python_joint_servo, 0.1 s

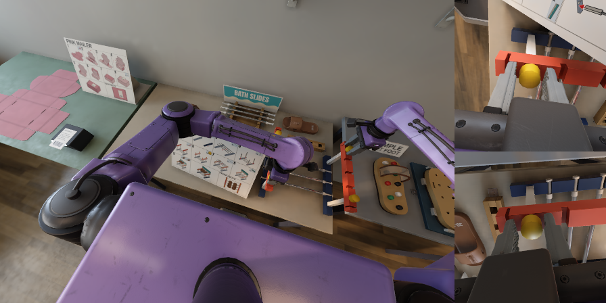R joints 82 61 90 83 -63 -99 135, 552 -389 189, 0 0 -100, -99 -12 0, 36. L joints 73 5 91 103 -69 -114 -136, 331 -95 189, -1 0 -100, 100 -2 -1, 36. Torso joints 835. Base. Head 17 63. Camera 111 18 750, 43 13 -89, 30 -96 0
right.servo_j([1.424, 1.067, 1.567, 1.447, -1.098, -1.722, 2.363])
right.gripper.move(0.036)
left.servo_j([1.277, 0.083, 1.588, 1.799, -1.196, -1.992, -2.373])
left.gripper.move(0.036)
torso.move(0.835)
base.move(0.000, 0.000, 0.000)
head.move(0.300, 1.100)

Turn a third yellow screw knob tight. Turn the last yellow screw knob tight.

right.servo_j([1.416, 1.077, 1.578, 1.459, -1.105, -1.716, 2.244])
left.servo_j([1.292, 0.083, 1.576, 1.797, -1.194, -1.973, -2.263])
head.move(0.297, 1.099)
